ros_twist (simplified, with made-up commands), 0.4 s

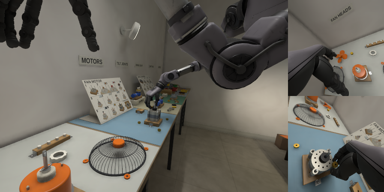R 361 -507 104, 0 -1 -100, 93 37 -1, 18, tips 15 30 124, 22 64 125, 5 63 124, -11 41 59, -27 38 54. L 602 157 394, 0 0 -100, -100 0 0, 96, tips 15 12 123, 26 -105 124, 5 -106 125, -16 -106 122, -40 -102 103. Base. Camera 468 399 360, -5 -98 -20, -100 4 5

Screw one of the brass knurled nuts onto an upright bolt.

right_twist: {linear: {x: 0.001, y: 0.000, z: 0.002}, angular: {x: 0.02, y: -0.02, z: 1.38}}
right_gripper: {position: 0.014}
right_thumb: {thumb_x: 0.000, thumb_y: 0.008, thumb_z: 0.003}
right_index: {index_x: 0.001, index_y: -0.002, index_z: 0.001}
right_middle: {middle_x: 0.000, middle_y: -0.002, middle_z: 0.000}
right_ring: {ring_x: 0.000, ring_y: -0.001, ring_z: 0.016}
right_little: {little_x: 0.000, little_y: -0.001, little_z: 0.014}
left_twist: {linear: {x: 0.000, y: 0.000, z: 0.000}, angular: {x: 0.00, y: 0.00, z: 0.00}}
left_gripper: {position: 0.096}
left_thumb: {thumb_x: 0.000, thumb_y: 0.000, thumb_z: 0.000}
left_index: {index_x: 0.000, index_y: 0.000, index_z: 0.000}
left_middle: {middle_x: 0.000, middle_y: 0.000, middle_z: 0.000}
left_ring: {ring_x: 0.000, ring_y: 0.000, ring_z: 0.000}
left_little: {little_x: 0.000, little_y: 0.000, little_z: 0.000}
cmd_vel: {linear: {x: 0.000, y: 0.000}, angular: {z: 0.000}}
